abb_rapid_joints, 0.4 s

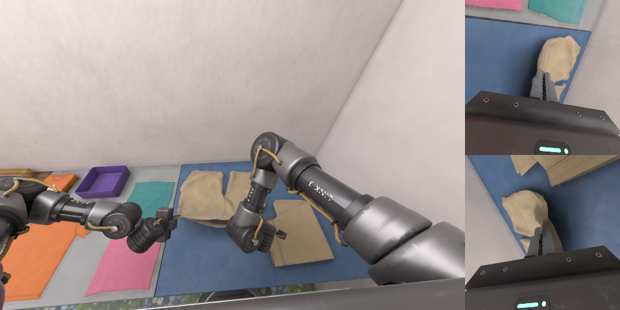R joints 80 -16 -147 118 -84 -52 -18, 400 -126 155, 57 -9 -81, -81 12 -58, 3. L joints 69 42 -123 127 -23 -70 40, 422 224 170, 57 -8 -82, 81 -12 58, 3. Torso joints 940. Base. Camera 132 -7 837, 70 -5 -72, -7 -100 0
T_ROB_R: MoveAbsJ [79.8,-15.7,-146.8,118.4,-83.5,-51.9,-18.2], vmax, fine, tool0;
T_ROB_R: g_MoveTo 3.4;
T_ROB_L: MoveAbsJ [69.4,42.4,-123.0,126.9,-23.3,-69.5,39.6], vmax, fine, tool0;
T_ROB_L: g_MoveTo 2.9;
Set_torso [939.8];
Set_base [0.0,0.0,0.0];

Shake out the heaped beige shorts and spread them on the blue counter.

T_ROB_R: MoveAbsJ [73.1,-15.2,-146.7,115.5,-83.7,-53.6,-19.8], vmax, fine, tool0;
T_ROB_R: g_MoveTo 0.0;
T_ROB_L: MoveAbsJ [59.5,45.4,-123.9,125.1,-1.7,-69.7,17.7], vmax, fine, tool0;
T_ROB_L: g_MoveTo 0.8;
Set_base [-0.2,0.0,0.0];
